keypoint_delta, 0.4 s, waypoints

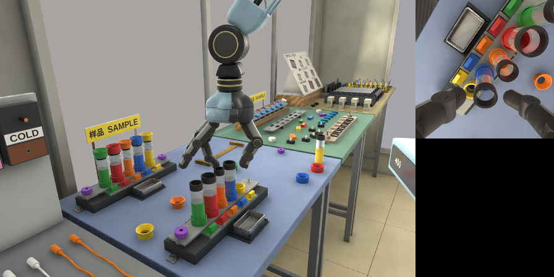R 43 282 686, -2 100 0, -100 -2 4, 48, tips 0 -37 175, 30 113 166, 0 35 178, -30 111 167. Base. Camera 426, -1 31 95, 100 4 0

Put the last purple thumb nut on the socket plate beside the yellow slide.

R532476560506499499497501498t500499501i500512491m500501500r500513490 B500500500
